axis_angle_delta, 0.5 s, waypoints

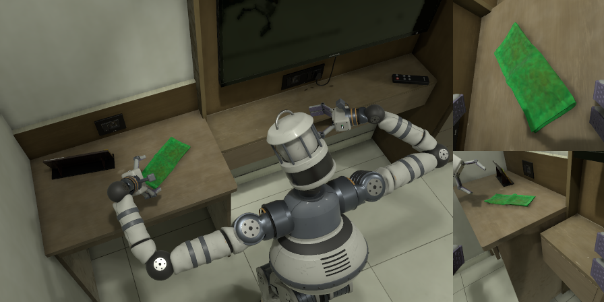R 344 -153 221, 46 82 -36, 84 -53 -13, 120. L 423 449 114, 56 -51 -65, -77 -4 -64, 118. Camera -494 500 1462, 55 -21 -81, -37 -93 -1

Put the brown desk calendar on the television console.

right position: 0.0 0.0 0.0
left position: 5.1 -2.8 3.4; rotation: -0.52 0.61 0.60 31.9; gripper: 12.0
